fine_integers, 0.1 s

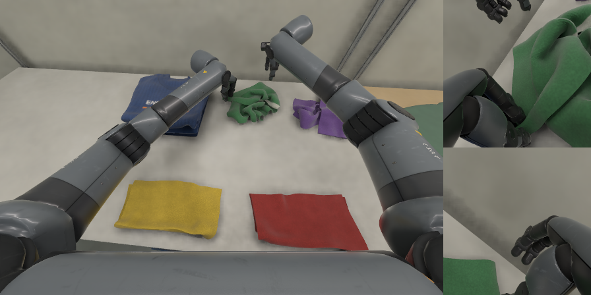R 800 -211 913, 4 0 -100, 100 -4 4, 52, tips 17 13 123, 27 81 124, 6 81 124, -16 81 121. L 731 -29 839, 5 -3 -100, -77 63 -6, 3, tips 16 -34 125, 24 -53 126, 6 -53 126, -13 -48 121. Base. Head 0 55. Camera 121 0 1312, 58 0 -82, 0 -100 0
80026,-21069,91314,22451,21613,492,5177,1707,1287,12321,2670,8126,12416,560,8102,12444,-1561,8080,12132,73104,-2918,83883,-13280,28143,-736,310,1639,-3361,12503,2399,-5312,12573,560,-5331,12557,-1263,-4784,12128,0,0,0,-6,9591

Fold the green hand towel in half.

80120,-21063,91222,22457,21619,478,5221,1699,1297,12321,2698,8126,12415,560,8106,12440,-1606,8093,12136,73083,-2761,83317,-13322,28184,-615,0,1834,-5504,11752,2298,-4000,12068,560,-4738,12254,-1311,-4802,12091,0,0,1,0,9590
